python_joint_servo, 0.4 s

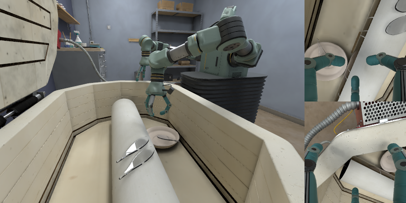R joints 100 33 -91 94 -119 115 114, 519 -158 375, 0 0 -100, 0 100 0, 142, tips 0 -82 147, 71 41 147, -71 41 147. L joints 107 33 -124 88 -112 86 80, 579 278 284, 11 21 -97, 58 78 24, 47, tips 0 33 134, 27 -15 132, -27 -15 132. Torso joints 29. Camera 751 852 555, -25 -91 -33, -96 26 1
right.servo_j([1.745, 0.570, -1.589, 1.648, -2.085, 2.003, 1.991])
right.gripper.move(0.142)
right.move_thumb(0.000, -0.082, 0.147)
right.move_index(0.071, 0.041, 0.147)
right.move_middle(-0.071, 0.041, 0.147)
left.servo_j([1.874, 0.583, -2.163, 1.532, -1.961, 1.494, 1.401])
left.gripper.move(0.047)
left.move_thumb(0.000, 0.033, 0.134)
left.move_index(0.027, -0.015, 0.132)
left.move_middle(-0.027, -0.015, 0.132)
torso.move(0.029)

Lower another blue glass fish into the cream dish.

left.servo_j([1.845, 0.682, -2.139, 1.317, -1.852, 1.367, 0.798])
left.gripper.move(0.048)
left.move_thumb(0.000, 0.032, 0.133)
left.move_index(0.028, -0.016, 0.132)
left.move_middle(-0.027, -0.017, 0.133)
